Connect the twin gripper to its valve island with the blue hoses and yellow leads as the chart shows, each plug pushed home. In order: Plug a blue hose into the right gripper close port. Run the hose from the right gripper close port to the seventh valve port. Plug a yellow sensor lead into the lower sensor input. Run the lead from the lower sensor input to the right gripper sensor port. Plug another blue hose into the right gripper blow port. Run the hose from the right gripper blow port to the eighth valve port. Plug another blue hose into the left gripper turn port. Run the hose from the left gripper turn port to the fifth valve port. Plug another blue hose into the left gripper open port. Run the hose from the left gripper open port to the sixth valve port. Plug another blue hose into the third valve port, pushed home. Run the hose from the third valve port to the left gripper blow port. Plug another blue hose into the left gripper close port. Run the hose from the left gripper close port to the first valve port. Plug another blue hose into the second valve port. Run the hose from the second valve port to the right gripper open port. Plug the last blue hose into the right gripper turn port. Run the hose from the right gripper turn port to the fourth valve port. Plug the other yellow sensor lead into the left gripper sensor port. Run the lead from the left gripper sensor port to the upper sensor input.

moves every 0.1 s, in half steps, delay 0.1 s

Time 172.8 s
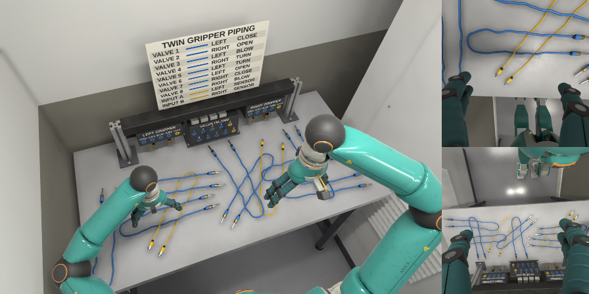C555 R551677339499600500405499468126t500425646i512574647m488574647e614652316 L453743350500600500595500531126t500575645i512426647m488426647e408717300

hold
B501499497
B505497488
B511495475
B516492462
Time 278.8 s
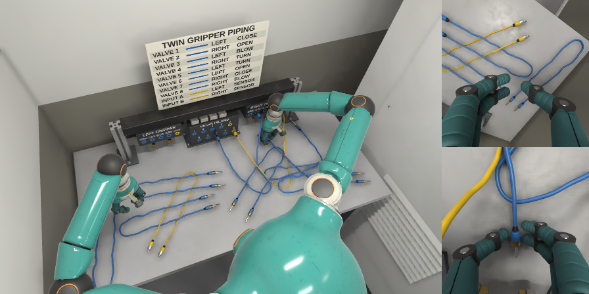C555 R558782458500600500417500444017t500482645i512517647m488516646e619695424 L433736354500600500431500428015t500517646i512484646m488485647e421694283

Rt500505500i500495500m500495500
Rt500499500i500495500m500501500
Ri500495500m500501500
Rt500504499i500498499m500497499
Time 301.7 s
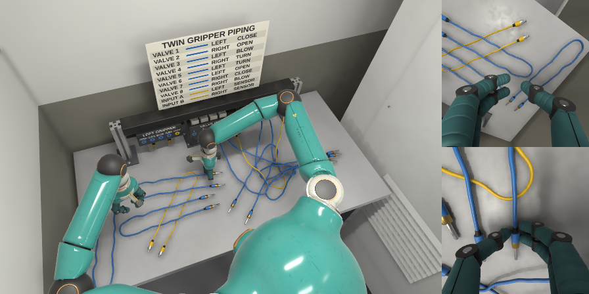C555 R492782412499600500482500598011t500485646i512513647m488514647e560698432 L433736354500600500431500428015t500517646i512484646m488485647e421694283

Rt500501500i500495500m500499500
Ri500494500
Rt500500499i500494499m500501499
Rt500506498i500496498m500495498
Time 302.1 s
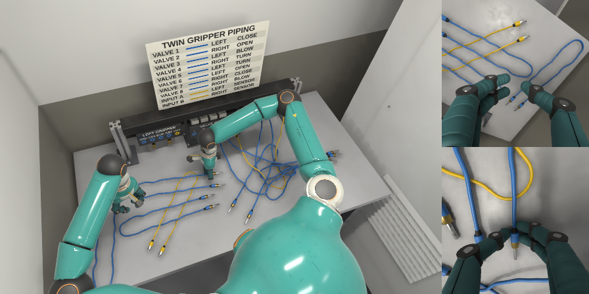C555 R492782412499600500482500598009t500484646i512509647m488513647e560698432 L433736354500600500431500428015t500517646i512484646m488485647e421694283

Rt500512496i500494497m500491497
Rt500516494i500491495m500489496
R501508502t500516493i500489495m500488496
R502506503t500516493
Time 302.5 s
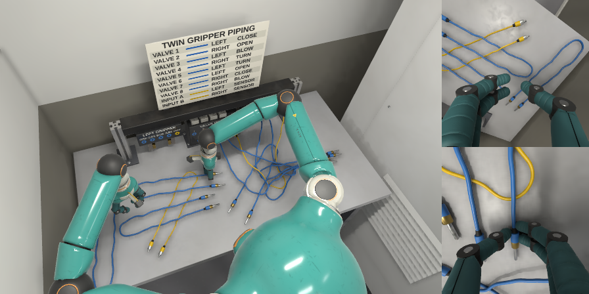C555 R492782412499600500482500598007t500486645i512508646m488511646e560698432 L433736354500600500431500428015t500517646i512484646m488485647e421694283

R502504503
hold
hold
R501480502
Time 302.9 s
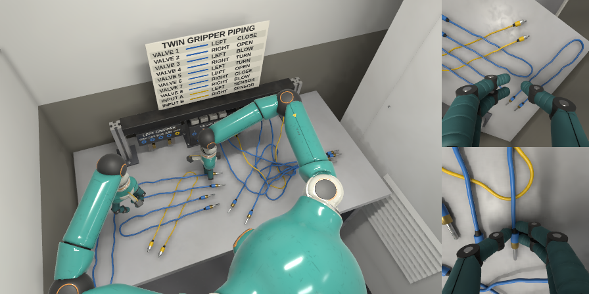C555 R492782412500600500482500598006t500486645i512508646m488511646e560698432 L433736354500600500431500428015t500517646i512484646m488485647e421694283

R495456503500494497500
R478440503504472488500
R462440505509450474500e426470469
R451448503512438472500
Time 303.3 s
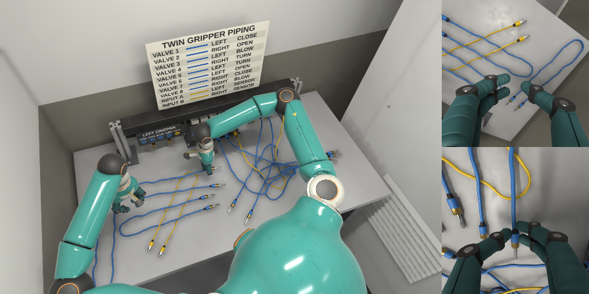C555 R490773413506600502468500595006t500487645i512508646m488511647e558695431 L433735354500600500431500428015t500517646i512484646m488485647e421694283

R451458503513436476500
R456468504513436481500
R458468503514434485500
R458470503516434488500e457480467
